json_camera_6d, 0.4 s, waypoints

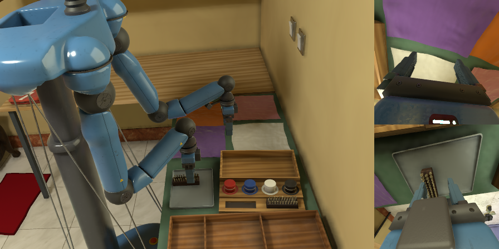R 14 199 1442, 9 84 54, -3 54 -84, 55. L 190 10 1705, 9 84 54, -4 -54 84, 94. Base. Camera 1798, -9 -84 -54
{"right": {"position": [0.014, 0.199, 1.442], "rotation": [0.995, -0.062, -0.073, -0.028, 0.543, -0.839], "gripper": 0.055}, "left": {"position": [0.190, 0.010, 1.705], "rotation": [-0.995, 0.095, 0.015, -0.039, -0.541, 0.840], "gripper": 0.094}, "base": [0.000, 0.000, 0.000]}

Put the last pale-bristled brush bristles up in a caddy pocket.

{"right": {"position": [-0.008, 0.190, 1.464], "rotation": [0.996, -0.063, -0.069, -0.023, 0.544, -0.839], "gripper": 0.055}, "left": {"position": [0.190, 0.010, 1.704], "rotation": [-0.995, 0.096, 0.015, -0.039, -0.541, 0.840], "gripper": 0.094}, "base": [0.000, 0.000, 0.000]}
